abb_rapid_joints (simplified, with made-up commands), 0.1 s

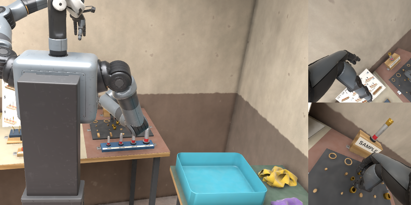R joints 14 23 -27 90 2 -64 45, 608 -211 62, 0 0 -100, 98 -17 0, 25, tips 17 25 124, 25 66 125, 6 67 125, -13 40 66. L joints 108 43 -68 72 -101 87 -128, 609 -21 547, 0 0 -100, -100 0 0, 96, tips 17 13 122, 29 -106 123, 6 -107 125, -18 -107 121. Torso joints 817. Camera -1084 -203 875, 92 -13 -38, -11 -99 9
T_ROB_R: MoveAbsJ [14.2,22.5,-27.2,90.2,1.7,-64.2,44.7], v10, fine, tool0;
T_ROB_R: g_MoveTo 25.5;
T_ROB_R: Set_thumb [17.2,24.8,123.7];
T_ROB_R: Set_index [25.3,66.2,124.9];
T_ROB_R: Set_middle [5.6,67.4,124.5];
T_ROB_R: Set_ring [-13.1,40.1,66.5];
T_ROB_L: MoveAbsJ [108.1,43.1,-67.8,71.9,-101.1,87.2,-127.9], v10, fine, tool0;
T_ROB_L: g_MoveTo 96.0;
T_ROB_L: Set_thumb [16.9,12.6,122.0];
T_ROB_L: Set_index [29.1,-106.0,123.5];
T_ROB_L: Set_middle [5.6,-106.9,124.6];
T_ROB_L: Set_ring [-18.0,-107.0,121.0];
Set_torso [816.8];

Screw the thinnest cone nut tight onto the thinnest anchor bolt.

T_ROB_R: MoveAbsJ [14.9,19.1,-27.5,85.8,-4.8,-65.1,51.9], v200, fine, tool0;
T_ROB_R: g_MoveTo 22.9;
T_ROB_R: Set_thumb [17.2,25.8,123.7];
T_ROB_R: Set_index [25.3,65.2,124.9];
T_ROB_R: Set_middle [5.6,65.4,124.5];
T_ROB_R: Set_ring [-13.1,40.1,67.5];
